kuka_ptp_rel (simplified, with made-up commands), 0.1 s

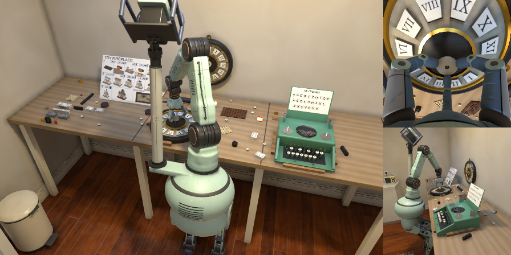R joints -39 14 122 -12 35 65, 288 254 847, 1 1 -100, 96 -28 0, 36, tips 0 -26 133, 23 13 132, -22 13 133. Torso joints 182. Base. Camera -1063 -245 1858, 77 23 -60, 27 -96 -2

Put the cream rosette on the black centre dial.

PTP_REL {A1 0.11, A2 0.78, A3 0.17, A4 -0.27, A5 -0.94, A6 0.22}
GRIP(21.2)
